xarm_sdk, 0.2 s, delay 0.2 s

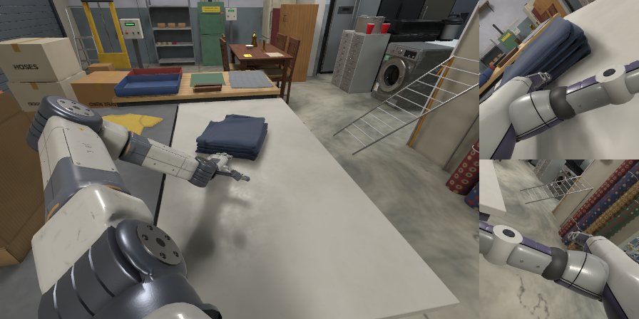R 493 -279 81, 28 12 -95, 87 39 31, 96, tips 122 1 32, 26 132 109, 4 139 114, -16 133 108, -36 119 90. L 435 631 -6, 25 22 -94, -71 -62 -34, 96, tips 122 -2 32, 25 -133 108, 7 -135 117, -15 -134 108, -35 -118 91. Base. Head 54 36. Camera 102 71 539, 48 66 -58, 81 -59 0
right.set_servo_cartesian([492.7, -279.5, 81.3, 161.9, 0.1, 114.1])
right.set_gripper_position(850)
right.move_thumb(122.1, 1.2, 31.5)
right.move_index(26.0, 132.2, 108.7)
right.move_middle(3.9, 139.5, 113.8)
right.move_ring(-15.6, 133.5, 107.9)
right.move_little(-35.5, 119.4, 90.0)
left.set_servo_cartesian([435.4, 630.7, -6.3, -160.3, 0.0, -48.9])
left.set_gripper_position(850)
left.move_thumb(122.2, -1.6, 31.8)
left.move_index(24.9, -132.6, 108.4)
left.move_middle(7.2, -135.2, 116.8)
left.move_ring(-15.3, -133.6, 108.0)
left.move_little(-34.9, -118.1, 91.1)
base.move(0.0, 0.0, 0.0)
head.move(53.8, 35.7)

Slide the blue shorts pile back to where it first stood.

right.move_thumb(122.5, 1.1, 30.9)
right.move_index(26.1, 132.0, 108.8)
right.move_middle(3.9, 139.3, 113.9)
right.move_ring(-15.6, 133.3, 108.0)
right.move_little(-35.0, 118.7, 90.9)
left.set_servo_cartesian([436.8, 630.9, -8.3, -160.3, 0.0, -48.9])
left.move_thumb(121.8, -0.5, 31.8)
left.move_index(25.4, -133.1, 107.8)
left.move_middle(7.5, -134.7, 117.2)
left.move_ring(-15.3, -132.7, 108.9)
left.move_little(-34.9, -118.7, 91.6)
head.move(54.2, 35.6)
